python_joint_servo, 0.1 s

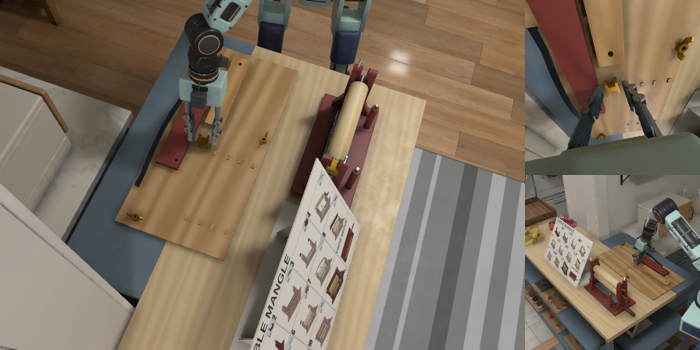R joints 10 53 -27 90 50 35 -58, 592 -270 49, 28 -2 -96, 12 99 1, 45. Torso joints 436. Base. Camera 1169 -136 1108, -42 2 -91, -8 100 5
arm.servo_j([0.183, 0.920, -0.463, 1.564, 0.876, 0.611, -1.012])
arm.gripper.move(0.045)
torso.move(0.436)
base.move(0.000, 0.000, 0.000)

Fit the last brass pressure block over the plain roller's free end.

arm.gripper.move(0.015)
